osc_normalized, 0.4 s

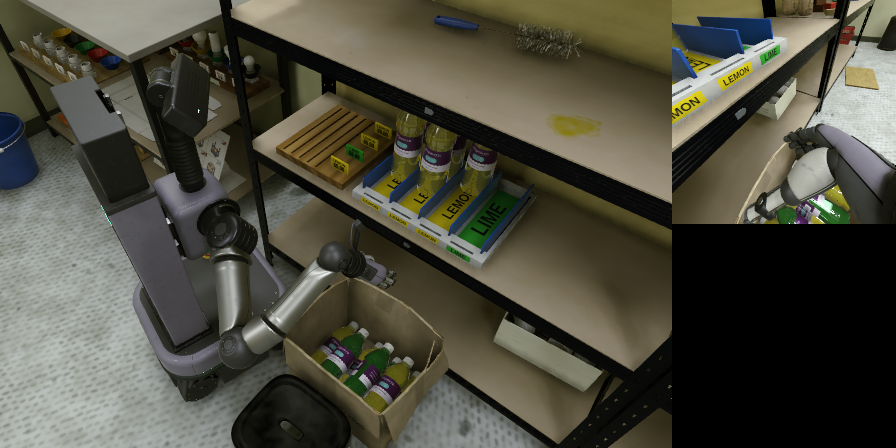R 348 -398 549, 52 52 -68, 40 -85 -34, 81, tips 12 -11 103, 18 89 104, 3 90 105, -11 90 102. Base. Camera -167 -947 1521, 39 55 -74, 82 -58 0

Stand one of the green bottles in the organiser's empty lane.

[-0.295, -0.143, -0.407, -0.052, 0.434, 0.113, -1.00, 0.000, 0.000, 0.000, 0.000, 0.000, 0.000, 0.000, 0.000, 0.000, 0.000, 0.000, 0.000, 0.000, 0.000, 0.000]
